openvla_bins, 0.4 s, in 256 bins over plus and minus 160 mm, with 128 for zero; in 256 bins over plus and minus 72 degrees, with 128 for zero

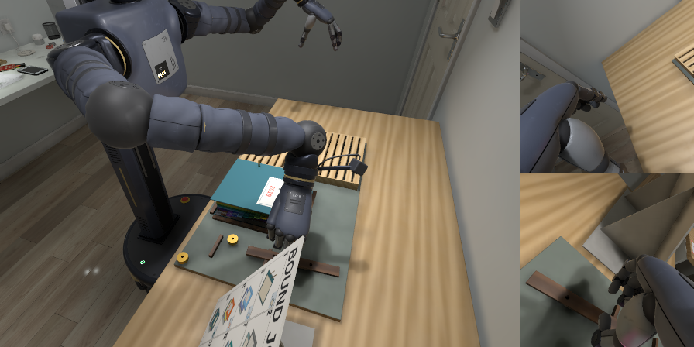R 68 152 601, -4 75 66, -24 64 -73, 16, tips 16 24 105, 17 67 106, 6 44 73, -10 40 65, -21 39 59. L 196 -433 997, 2 76 65, -96 -18 23, 96, tips 15 12 123, 21 -106 124, 4 -106 125, -12 -107 122, -28 -104 102. Base. Camera 578, -2 -76 -65

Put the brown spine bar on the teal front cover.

128 131 130 128 127 128 52 128 127 129 127 131 130 128 128 129 128 128 128 128 128 129 128 128 128 128 128 128 255 128 128 128 128 128 128 128 128 128 128 128 128 128 128 128 128 128 128
